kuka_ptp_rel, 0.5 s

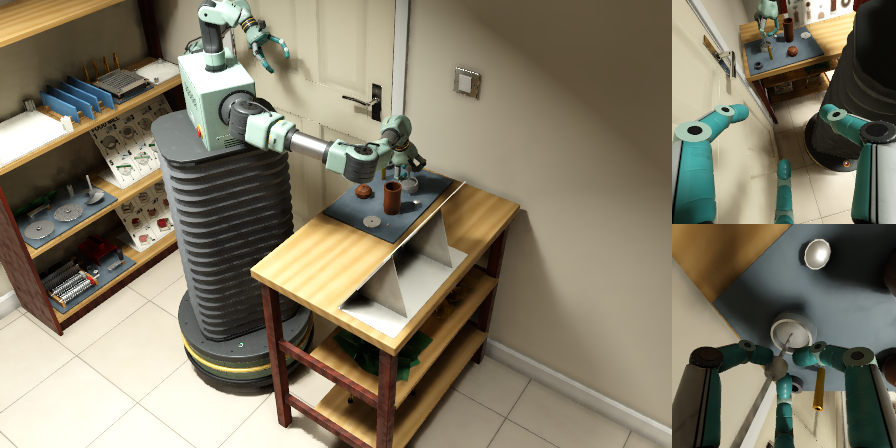R joints 77 53 -87 99 -127 73 58, 573 -266 902, 34 19 -92, -83 52 -20, 25, tips 0 -21 133, 16 9 132, -19 11 133. L joints 5 66 35 136 -92 106 -120, 301 275 1131, 26 -72 -64, -79 -54 29, 90, tips 0 53 147, 46 -26 147, -46 -26 147. Torso joints 387. Base. Camera -385 -1853 2183, 31 71 -63, 91 -41 -2

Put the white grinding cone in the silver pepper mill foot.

R: PTP_REL {A1 -3.74, A2 -0.63, A3 0.21, A4 -1.70, A5 -1.08, A6 -3.89, A7 0.92}
R: GRIP(24.0)
L: GRIP(89.9)
